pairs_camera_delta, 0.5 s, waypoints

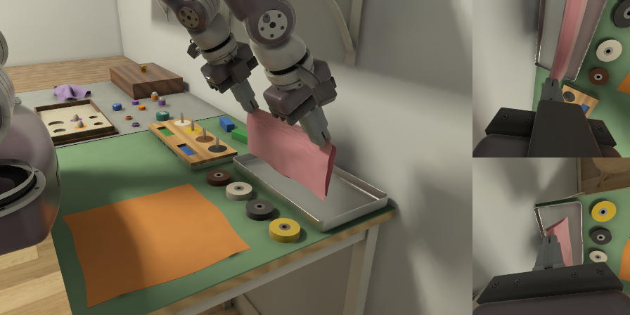R 137 -36 637, 44 66 61, -74 65 -18, 2. L 28 -109 801, 42 68 60, -74 64 -19, 2. Base. Camera 398, -1 -90 -43

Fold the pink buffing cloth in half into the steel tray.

R: position x=+97 y=-8 z=+48 rotation rx=+6.7 ry=+5.5 rz=-10.8 grip=-1 | L: position x=+95 y=-7 z=+51 rotation rx=+7.0 ry=+5.2 rz=-10.8 grip=-1
